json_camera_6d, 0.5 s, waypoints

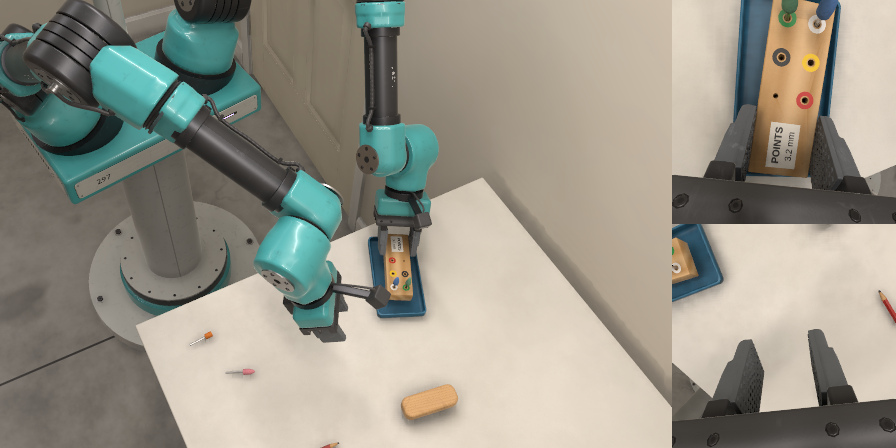R -4 150 1073, 30 56 77, -7 82 -57, 40. L 114 41 1291, -8 92 39, -100 -5 -9, 46. Camera 1124, 6 -57 -82
{"right": {"position": [-0.004, 0.150, 1.073], "rotation": [0.952, -0.113, -0.284, -0.073, 0.820, -0.568], "gripper": 0.040}, "left": {"position": [0.114, 0.041, 1.291], "rotation": [0.062, 0.396, -0.916, -0.995, -0.047, -0.087], "gripper": 0.046}}

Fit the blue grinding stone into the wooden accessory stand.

{"right": {"position": [-0.004, 0.150, 1.073], "rotation": [0.952, -0.113, -0.284, -0.073, 0.820, -0.568], "gripper": 0.040}, "left": {"position": [0.112, 0.049, 1.298], "rotation": [0.003, 0.393, -0.920, -0.997, -0.067, -0.032], "gripper": 0.036}}
